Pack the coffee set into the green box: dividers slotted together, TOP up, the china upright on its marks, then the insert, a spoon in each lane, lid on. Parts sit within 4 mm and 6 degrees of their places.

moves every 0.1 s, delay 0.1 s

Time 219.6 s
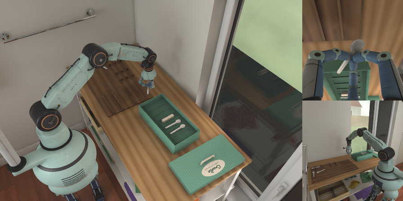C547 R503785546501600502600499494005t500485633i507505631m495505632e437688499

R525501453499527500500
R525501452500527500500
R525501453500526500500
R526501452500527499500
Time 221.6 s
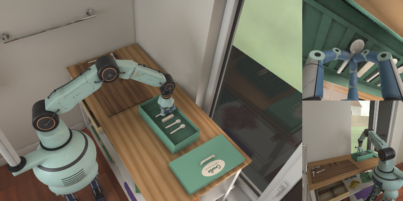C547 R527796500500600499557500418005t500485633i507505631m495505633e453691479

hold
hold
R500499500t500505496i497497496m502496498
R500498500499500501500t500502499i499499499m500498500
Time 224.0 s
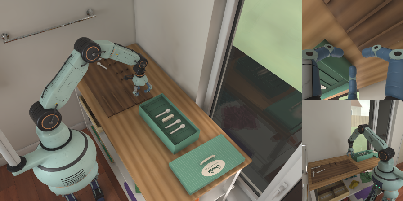C547 R486790541500600500547500588043t500470633i526515632m474515633e430678499

R470507531500455500500
R469508531500456501500
R469508531500456501500
R469508531501455501500
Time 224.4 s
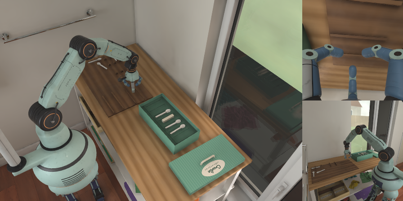C547 R473794555500600499480501598043t500470633i526515632m474515633e423680506

R469508531501454500500
R470508531501455500500
R470508531501456500500
R470508531500455500500
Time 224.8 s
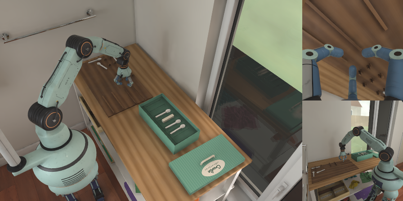C547 R460797569500600500422500563043t500470633i526515632m474515633e416684513

R469508531500454500500
R469508532501455501500
R470508531501456501500
R470508531501455500500
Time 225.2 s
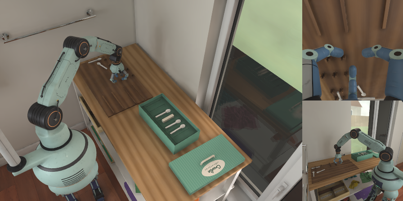C547 R446801583500600500400500499043t500470633i526515632m474515633e410689520

R470507530500456500500
R471507529500458500500
R476506525501465500500
R483505518501474500500
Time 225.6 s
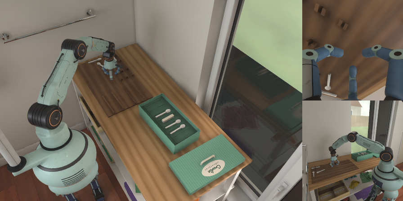C547 R433804596501600500422500438043t500470633i526515632m474515633e404697527

R491503509501486500500
hold
hold
hold
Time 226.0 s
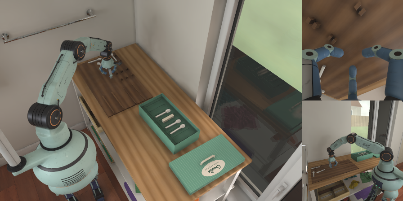C547 R430805600501600501434501425043t500470633i526515632m474515633e401701529

R500500500 B504500500
B516500500
B531500500
R498502503499500500500 B544500500
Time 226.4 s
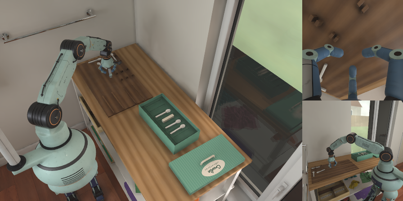C547 R428804603501600502434502425043t500470633i526515632m474515633e400701531

B553500500
B556500501
B551500501
B542500500
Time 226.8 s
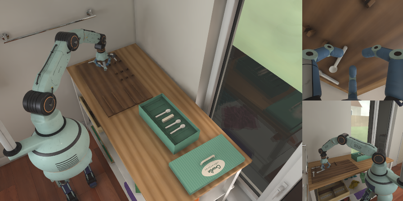C547 R415805624501600500434501425043t500470633i526515632m474515633e388701550

B529500500
B513500500
hold
hold
